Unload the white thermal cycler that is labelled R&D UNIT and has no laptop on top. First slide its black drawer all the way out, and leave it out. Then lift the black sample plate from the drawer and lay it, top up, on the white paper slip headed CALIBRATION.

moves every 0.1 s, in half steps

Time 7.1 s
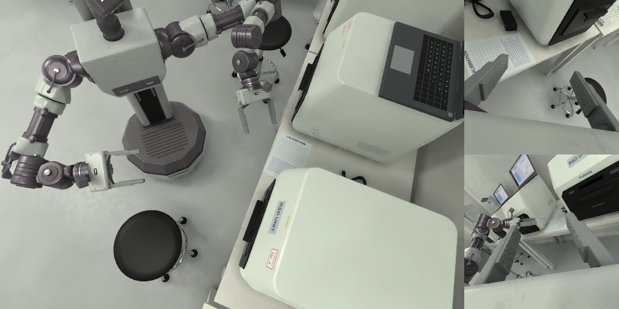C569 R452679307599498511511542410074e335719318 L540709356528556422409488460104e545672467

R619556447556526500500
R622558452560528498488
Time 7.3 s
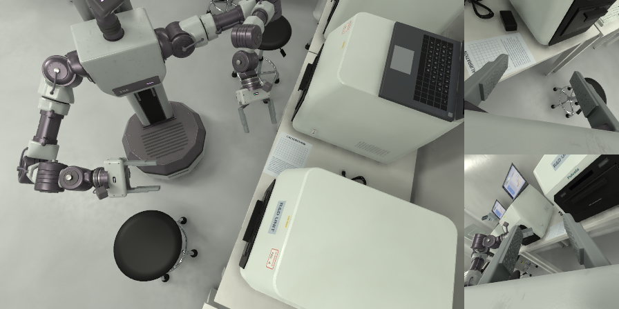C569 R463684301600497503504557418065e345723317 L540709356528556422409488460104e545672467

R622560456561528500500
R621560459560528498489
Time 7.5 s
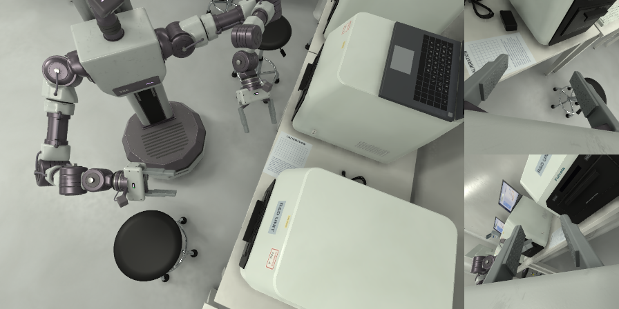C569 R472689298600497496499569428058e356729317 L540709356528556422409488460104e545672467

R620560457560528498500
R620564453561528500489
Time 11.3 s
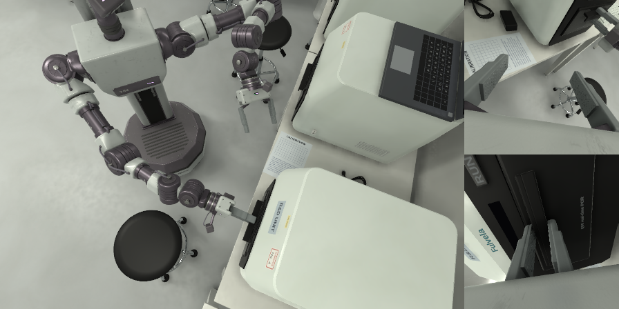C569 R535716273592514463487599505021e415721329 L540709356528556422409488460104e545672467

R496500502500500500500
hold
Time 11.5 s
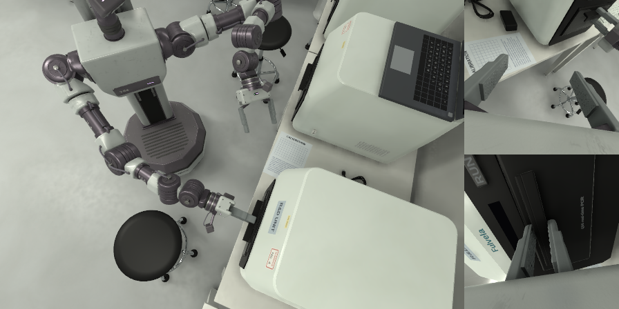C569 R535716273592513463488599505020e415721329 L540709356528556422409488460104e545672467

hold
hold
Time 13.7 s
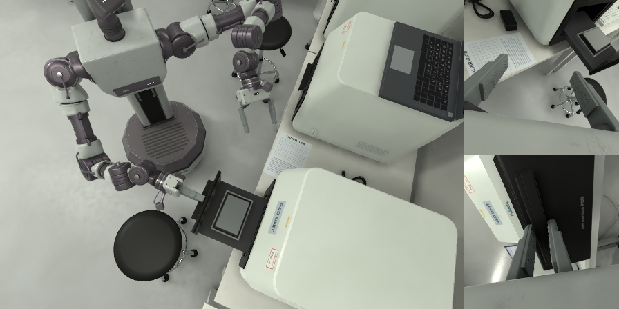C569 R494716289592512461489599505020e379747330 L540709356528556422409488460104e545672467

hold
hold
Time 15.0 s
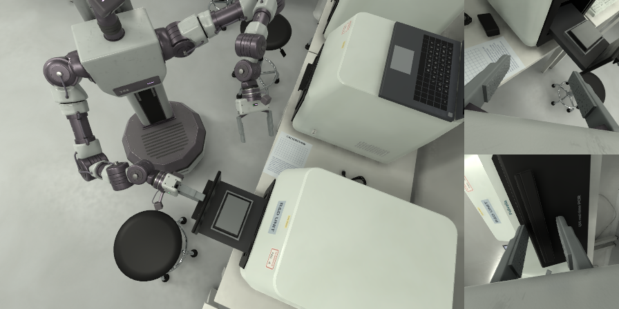C569 R492716290592513463487599504045e378746329 L536709342516558420404492474098e543658459

L452498369506546495500
R493496504 L450498366505548493500
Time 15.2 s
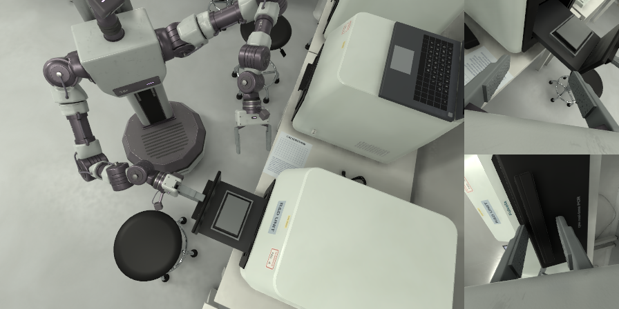C569 R492716290592514463487599505045e378746329 L533709332508560420401494485098e543650448

R484496508500500500511 L449498364505550493500
R470496511 L449498364505550493500
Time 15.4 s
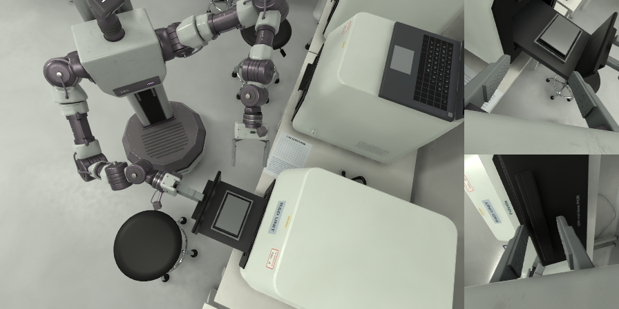C569 R491716291592514462487599505050e377746329 L527710316494562422400497505098e541645435

R458494515500500500524 L450500366506548495500
R450494513 L452504374506544495500
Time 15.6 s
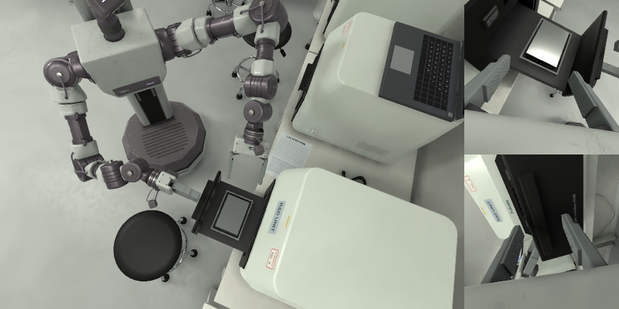C569 R487715292592514462487599505066e374747329 L523710303483564425402498520098e538643421

R447496512500498500524 L455508384506536495500
R446496506 L461514401502526495500
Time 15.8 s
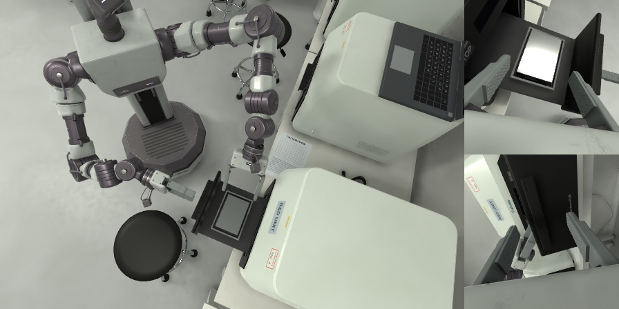C569 R482715293592514463487599505080e370747329 L519711292476566429405499531098e534644408

R447494503500500500524 L467520420501518497500
R451496501 L477518447499510498500
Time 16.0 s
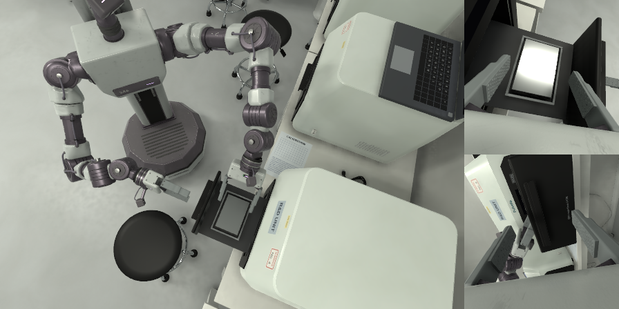C569 R477715293592514463487599505098e365746328 L516714285472567431407500537098e531646399

R451496501500500500510 L485512467e489524458
R454498502 L493504486500502500500e498518479
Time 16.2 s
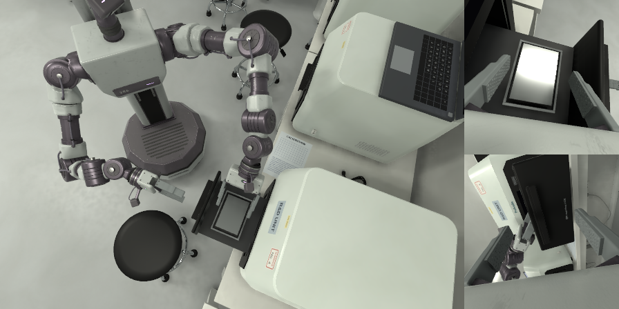C569 R473715293592514462487599505104e361746328 L515715282472567431407500538098e530647395

R456496503
R467498502 L500498500500500500500
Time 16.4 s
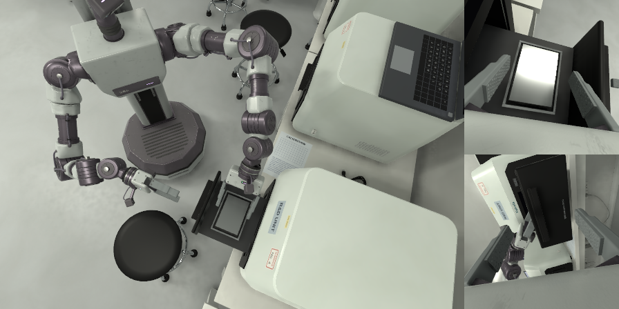C569 R468715293592514463487599505104e357745328 L514715282471567431408500538098e530648394

R479498500
R491498500
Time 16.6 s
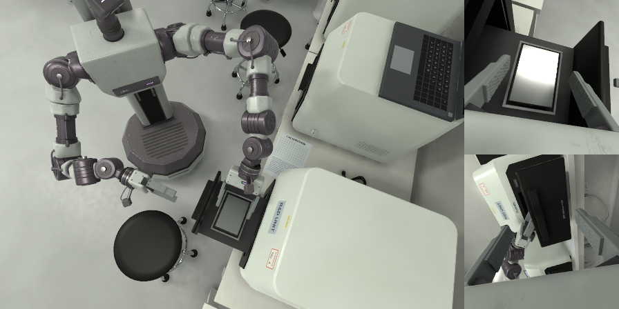C569 R466715293592514463487599505104e354745329 L515715281472567431407500538098e530648394

R496498500
hold
hold
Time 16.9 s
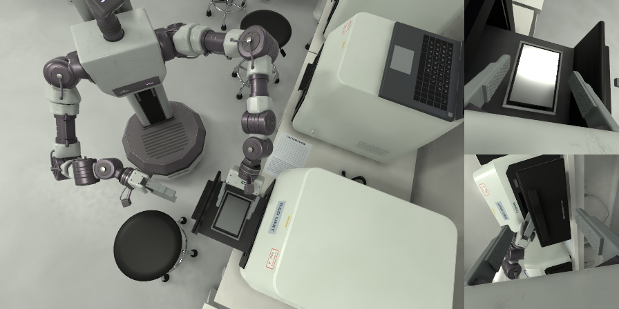C569 R466715293592514463487599505104e354745329 L515715281472567431407500538098e530648394

hold
R499498503
L497496504
hold
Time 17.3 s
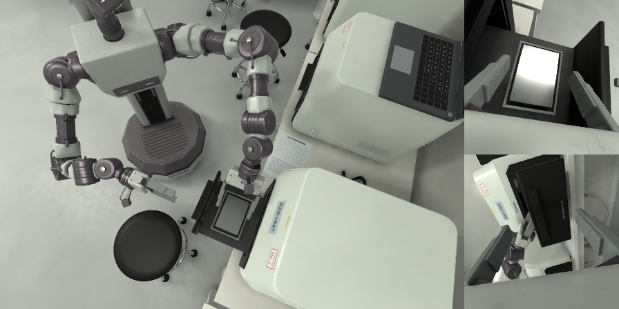C569 R466715293592514463487599505104e354745329 L515715281472567431407500538098e530648394

L497496504
hold
hold
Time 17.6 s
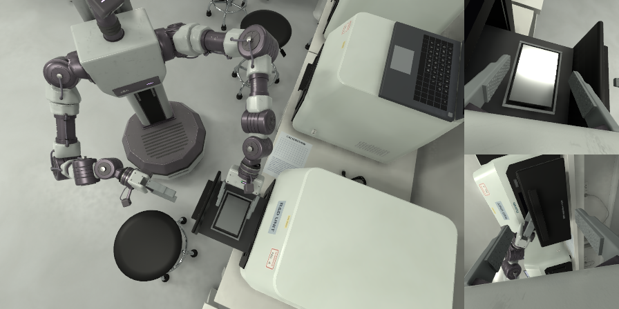C569 R466715293592514463487599505104e354745329 L514715282472567431407500538098e530648394

L497506499
L497514495
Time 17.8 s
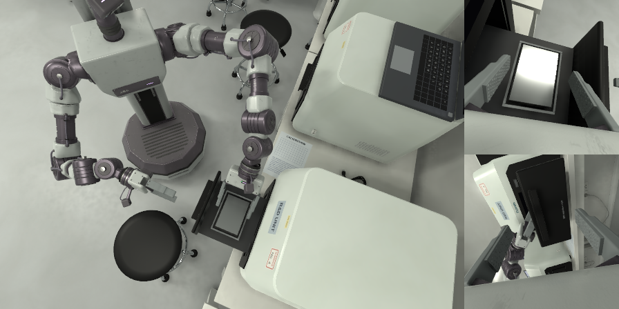C569 R466715293592514463487599505104e354745329 L514715282472567431407500538098e530648394

L497528490e503530480
L498538488e504536478
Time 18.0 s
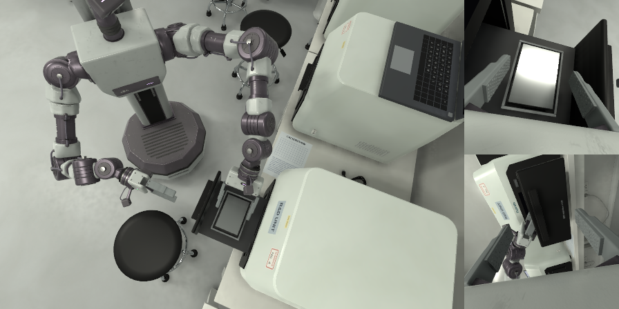C569 R466715293592514463487599505104e354745329 L514717281472567431407500538098e530650392

L497540490e505538479
L497534495e502528483
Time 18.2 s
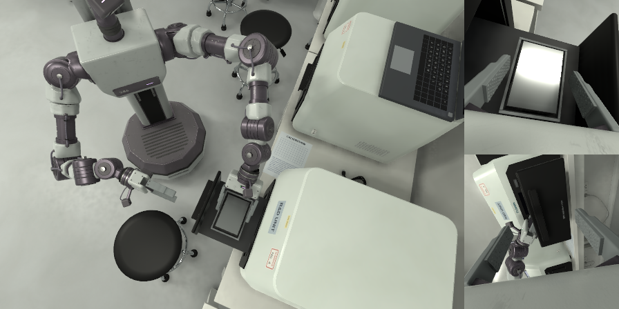C569 R466715293592514463487599505104e354745328 L514722279472567431407500538098e531653391

R499498503 L497522499e502522487
L498514501e500512491
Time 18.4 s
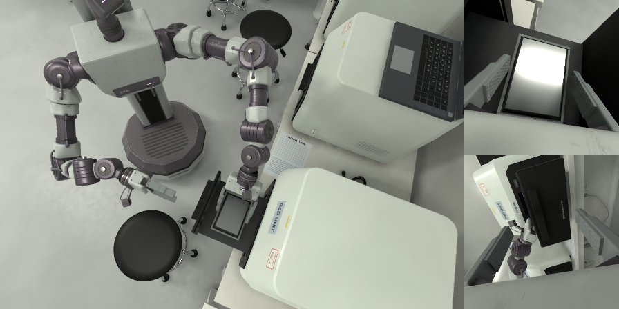C569 R466715293592514463487599505104e354745328 L514724279472567431407500538098e531655390

Le499508494
hold
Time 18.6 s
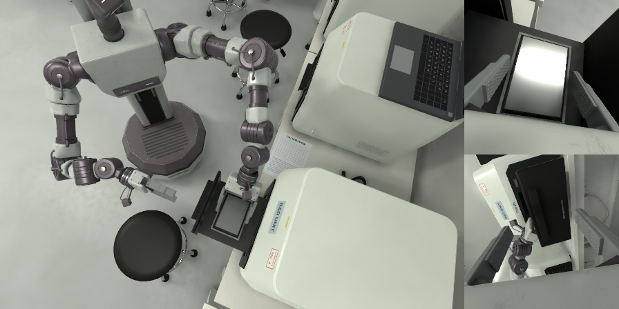C569 R466715293592514463487599505104e354745329 L514725279472567431407500538098e531656390

hold
L499498503500500500483
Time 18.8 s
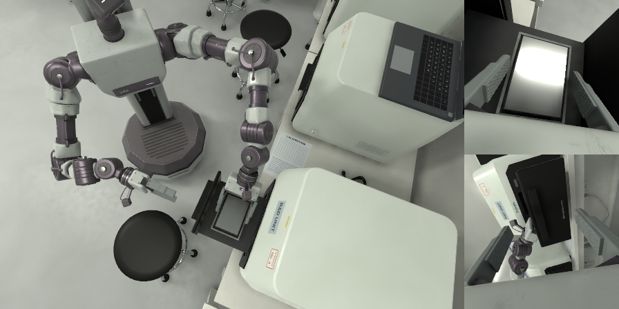C569 R466715293592514463487599505104e354745329 L514725279472567431407500538098e531656390

hold
hold
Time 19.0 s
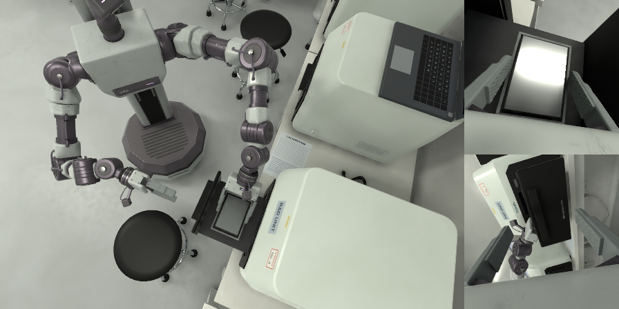C569 R466715293592514463487599505104e354745329 L514725279472567431407500538090e531656390

hold
hold
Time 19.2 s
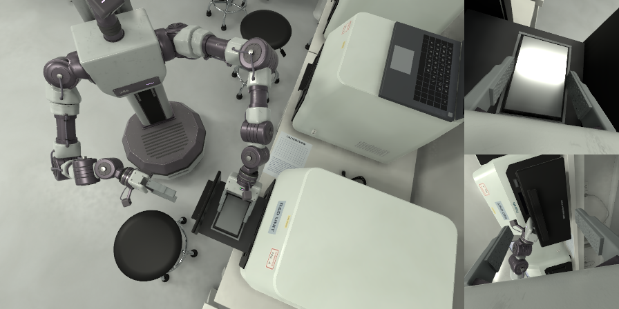C569 R466715293592514463487599505104e354745328 L514725279472567431407500538085e531656390

hold
L498496501499500498496
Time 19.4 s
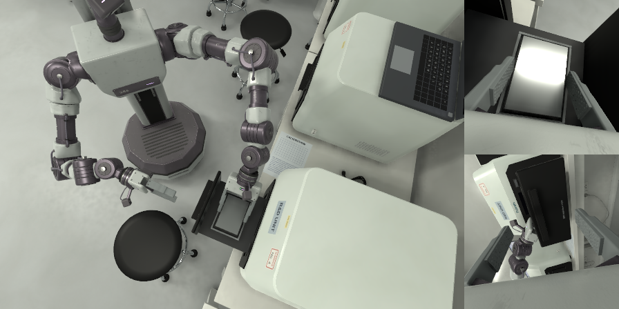C569 R466715293592514463487599505104e354745328 L514725279472567431407500538085e531656390

L498492501
L498486501
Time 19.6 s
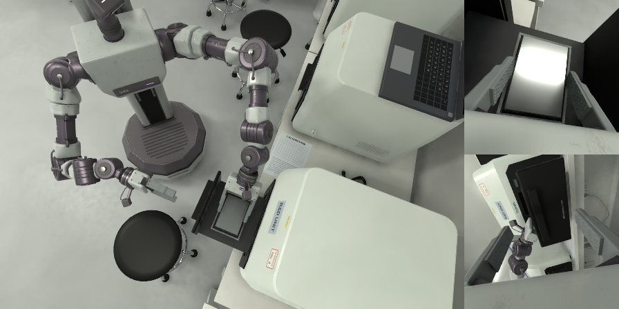C569 R466715293592514463487599505104e354745328 L514725279472567431407501538085e531656390

L499470503
L499454503
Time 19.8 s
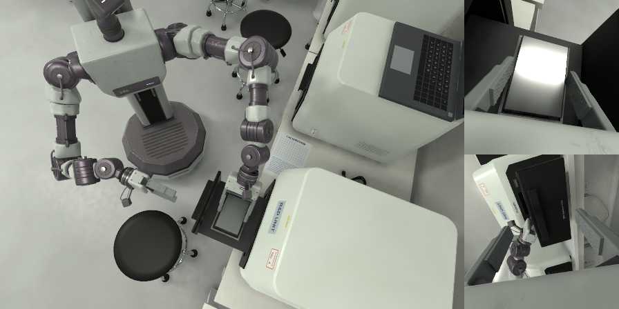C569 R466715293592514463487599505104e354745328 L514722279472567431407501538085e531655390

L499450503e495486503
L496458502e496490500
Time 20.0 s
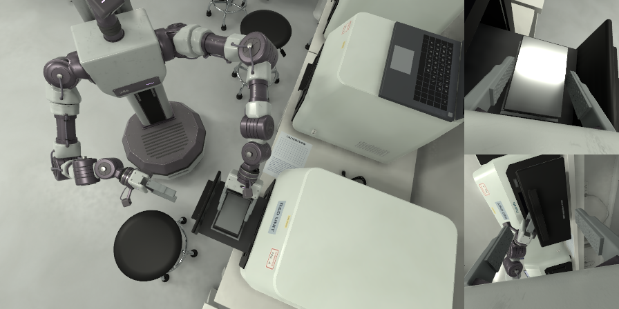C569 R466715293592514463487599505104e354745328 L514717279472567431407501538085e530652391

L498476501e498498496
Le497500495
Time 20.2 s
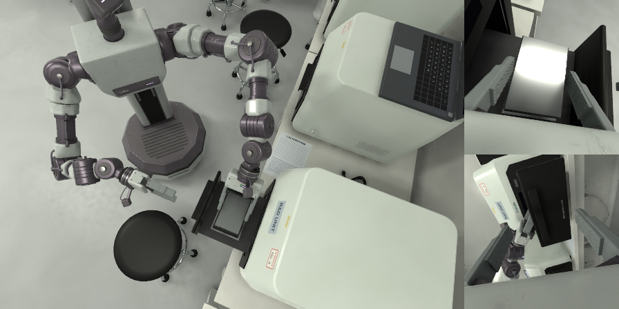C569 R466715293592514463487599505104e354745329 L514715279472567431407501538085e530651392

hold
hold
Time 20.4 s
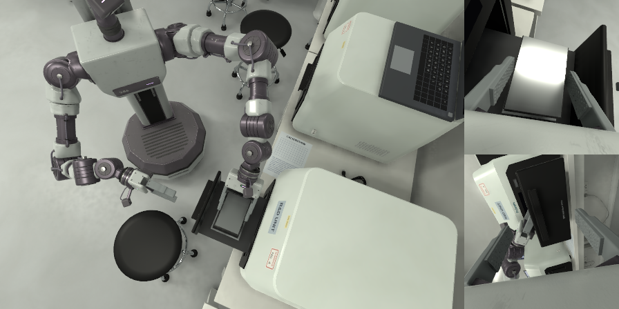C569 R466715293592514463487599505104e354745329 L514715279472567431407501538085e530651392

hold
L502496512500498500500
L506496529500494500500
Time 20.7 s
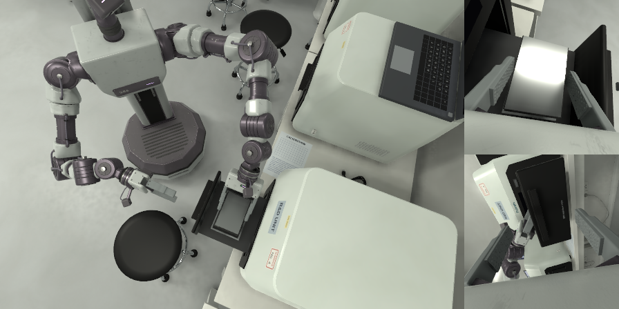C569 R466715293592514463487599505104e354745329 L514715279472567431407501537085e531651392

L514494553500490500500
L524494576500488500500
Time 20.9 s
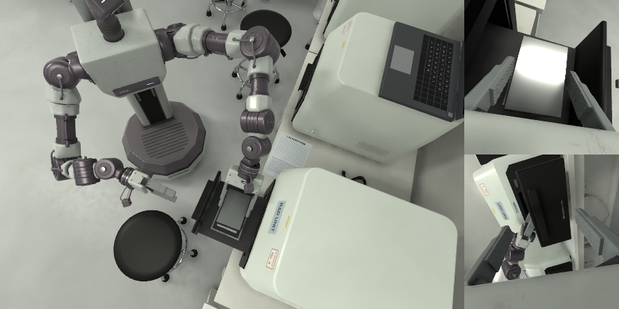C569 R466715293592514463487599505104e354745329 L515715283475567430406501534085e532650396

L530494592501484502500
L533496602503480501500
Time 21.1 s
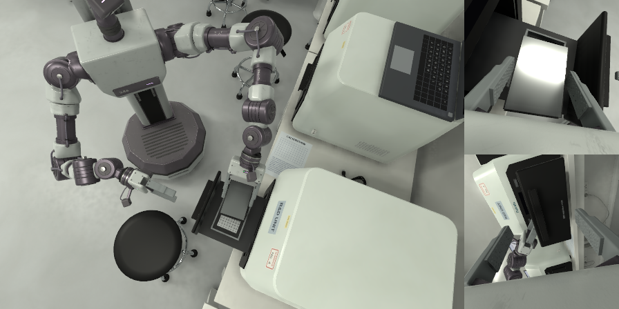C569 R466715293592514463487599505104e354745329 L519715292478567429404500530085e536648405

L533498602503474501500e532500591
L535504601502468499500
